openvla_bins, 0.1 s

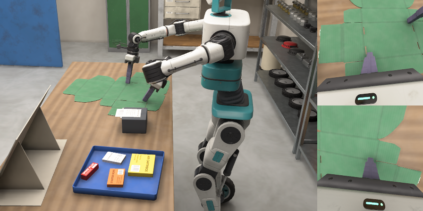R -182 -144 2171, -18 93 31, 17 -29 94, 0. L -71 -36 1954, -47 65 59, 18 -59 79, 0. Base. Camera 868, 2 -89 -45

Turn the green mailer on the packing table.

128 126 127 128 128 127 1 129 124 126 128 128 127 0 128 128 128
